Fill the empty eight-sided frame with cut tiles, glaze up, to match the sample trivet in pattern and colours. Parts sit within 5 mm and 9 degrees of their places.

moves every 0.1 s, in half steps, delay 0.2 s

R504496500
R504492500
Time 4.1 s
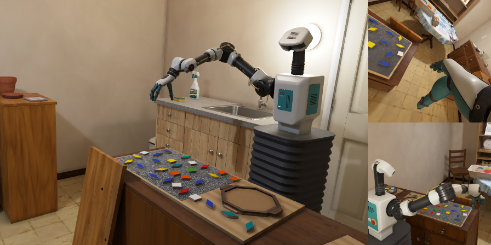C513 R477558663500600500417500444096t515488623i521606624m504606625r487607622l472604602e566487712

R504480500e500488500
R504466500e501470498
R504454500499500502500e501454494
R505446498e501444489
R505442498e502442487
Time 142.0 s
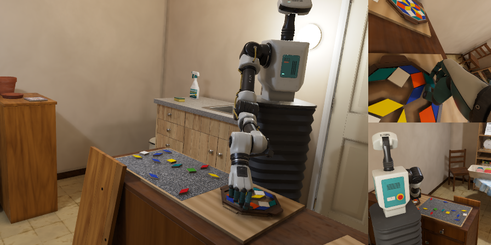C513 R557619475500600500495500400010t518529607i518563608m506544563r490543555l478542551e575554575

Rt500496501i499503500
R504486502t499494501i499505500
R501476503t499494500i499506499m500499505r500498504l500499504
R496470507499502502500t500498499m500500506l500499503
R487470513500506500500t500500499i500502500m500500506r500498507l501498505
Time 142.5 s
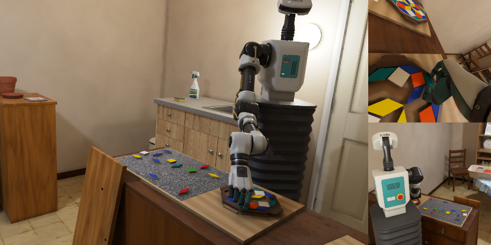C513 R557618475500600500495500400017t517524608i517568608m506544563r490543556l478542551e574554576

R465478530500514500500m500500506r500499504l500500503
R440488544500524500500m500499505r500500504l500501503
R418496562500534500500r500500502l500500502
R404496571500540500500r500500502
R397496576500542500500r500500502
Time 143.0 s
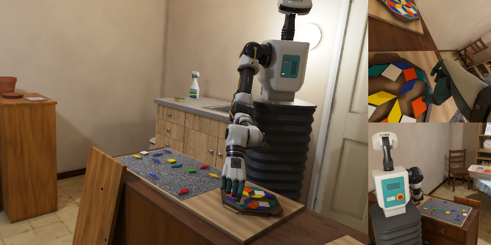C513 R548613481500600500482500402019t517523606i517571608m506543573r490541563l478541557e567560585

R394496579502544501500l501500501
R394496579502544501500r500500501l501500501
R396496578500544500500
R395496577500544500500l500499501
R395496577500544500500
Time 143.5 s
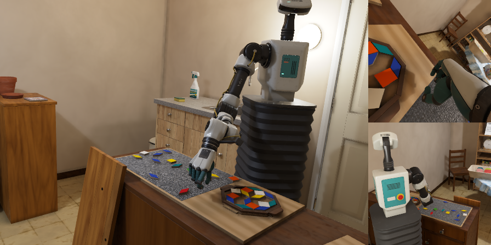C513 R520613501500600500446500416019t517523606i517571608m506543574r490541566l479540559e550561602

R395496577500544500500
R397498576500542500500
R405496569502538501500
R415498563502536501500
R430504550501530503500
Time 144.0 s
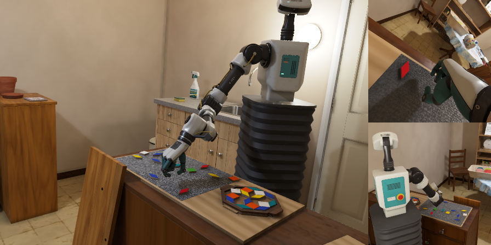C513 R493613521501600500418500442019t517523606i517571608m506543574r490541566l478539559e534554614

R446514540501522503500
R467522526500514500500
R481526515500508500500
R496522504500504500500
R501512503
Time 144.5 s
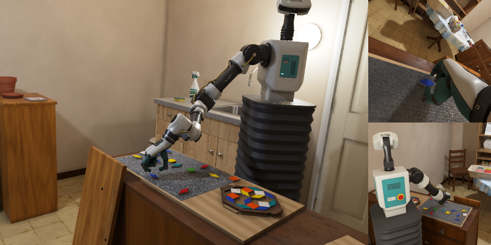C513 R478617532500600500408500461019t517523606i517571608m506543574r490541566l478539559e531552616

R502504501
hold
hold
hold
R503504499t500505500i500495500
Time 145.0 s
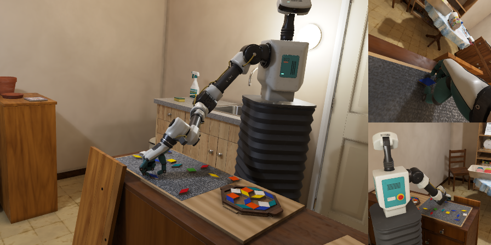C513 R477620533500600500408500462019t517523606i517571608m506543574r490541566l478539559e532553615

R505512498
Ri501495500
R503500499i501495500
Rt501501500i501495500
Rt500498500i500499500
Rt500500499i500499499r500500499l501500499
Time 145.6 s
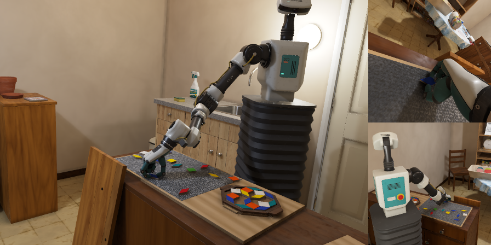C513 R477622532500600500408500462011t517528607i518564608m506543574r490541566l478539559e533554614

Rt500504498i500497498m500500497r500500497l501501497
R502496501t500506498i500495498
R502494501m500500497r500500497l501500497
R502482501t500506498i501493497m500500497r500500497l501500498
R504466502m500500497l500500498
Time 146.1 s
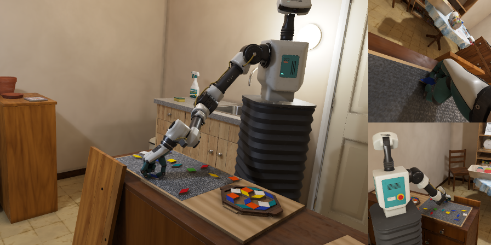C513 R477622532500600500408500462010t517529606i518563608m507543571r490541563l479540556e533554614

R508452497i501492497m500500497r500500497l500500498
R520448492500498500500m500500497l500500498
R547464481500496500500m500500497r500501497l500501498
R575482470500492500500
R605494456500490500500m500501498r500501498l500501498
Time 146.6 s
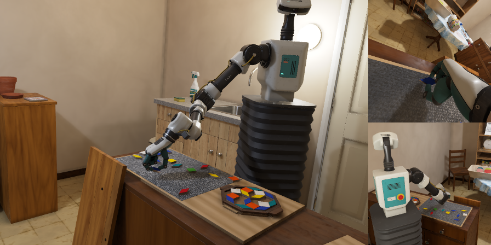C513 R482612530500600500408500461010t517529607i518563608m507543566r490541559l479540553e530551617

R620496448500488500500
R629498443500488500500
R631498442500488500500m500501499r500501499l500501499
R631498442500488500500
R628498445500488500500
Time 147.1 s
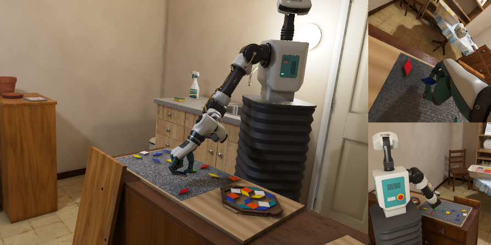C513 R512612517500600500413500451010t517529607i518563608m507544564r490542557l478541551e550563609

R630498444500486500500
R630498444500486500500
R630498446500488500500
R627498447500488500500
R618498451500488500500
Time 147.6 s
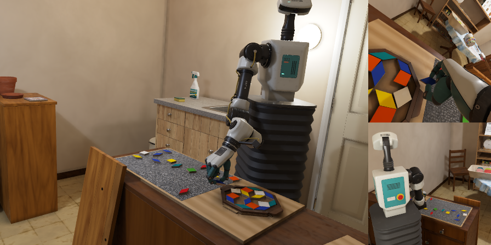C513 R546612502500600500419500442010t517529607i518563608m506545563r490542556l478542550e576567597

R607498455498490499500
R585502464498492499500
R567506473501494498500
R543512486501496498500
R526514493
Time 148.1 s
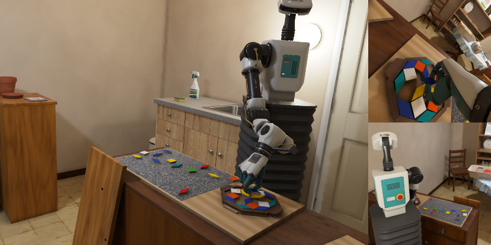C513 R571614491500600501424500435010t517529607i518563608m506545563r490542556l478542550e594563587

R513512497
R504506500
hold
hold
hold
